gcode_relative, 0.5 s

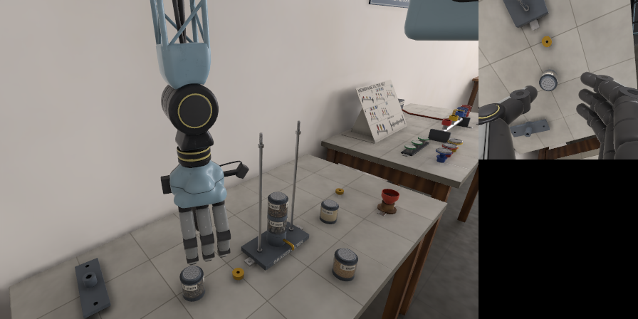R 534 188 187, 0 -1 -100, -97 25 0, 69, tips 0 -47 176, 30 44 178, 0 45 178, -30 45 178. Base. Camera 107 344 568, 79 -46 -42, -51 -86 -2

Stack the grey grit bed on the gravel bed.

G91 G1 X24.0 Y20.9 Z-67.4 A-0.2 B-0.3 C-0.1 S68.2
